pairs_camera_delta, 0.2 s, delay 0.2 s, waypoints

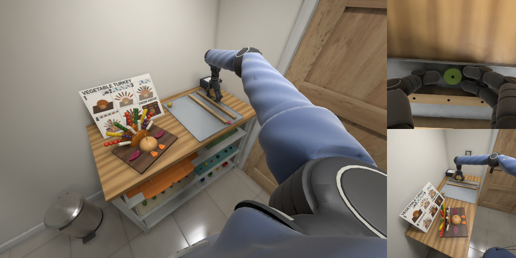R 164 -250 1204, 1 72 70, 60 56 -58, 41, tips 0 -33 159, 15 31 159, -15 31 160. Base. Camera 666, 0 -72 -70

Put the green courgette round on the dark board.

position x=+1 y=+1 z=+0 rotation rx=+0.1 ry=+0.3 rz=+0.4 grip=-7 thumb thumb_x=+0 thumb_y=+6 thumb_z=+0 index index_x=+0 index_y=-4 index_z=+0 middle middle_x=+0 middle_y=-5 middle_z=+0
